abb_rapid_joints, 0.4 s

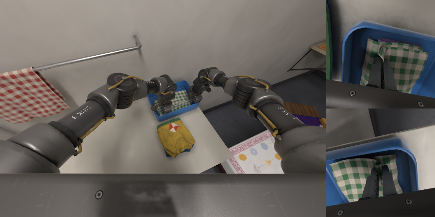R joints 68 14 -92 42 -57 -10 3, 669 -203 56, 19 8 -98, -90 -38 -21, 9. L joints 72 -13 -114 45 -62 -11 83, 586 -2 56, 20 8 -98, 90 37 21, 3. Torso joints 855. Base. Head 0 56. Camera 122 0 759, 56 0 -83, 0 -100 0
T_ROB_R: MoveAbsJ [68.2,13.9,-91.8,42.4,-57.2,-9.9,2.6], vmax, fine, tool0;
T_ROB_R: g_MoveTo 8.7;
T_ROB_L: MoveAbsJ [72.3,-12.6,-113.7,44.5,-62.4,-10.8,83.3], vmax, fine, tool0;
T_ROB_L: g_MoveTo 2.5;
Set_torso [855.0];
Set_base [0.0,0.0,0.0];
Set_head [0.0,56.0];

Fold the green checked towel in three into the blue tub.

T_ROB_R: MoveAbsJ [68.2,14.6,-91.6,43.9,-57.5,-10.5,3.2], vmax, fine, tool0;
T_ROB_R: g_MoveTo 21.7;
T_ROB_L: MoveAbsJ [72.4,-12.3,-113.4,45.7,-62.7,-11.3,83.9], vmax, fine, tool0;
T_ROB_L: g_MoveTo 20.3;
Set_base [-0.1,0.0,0.0];
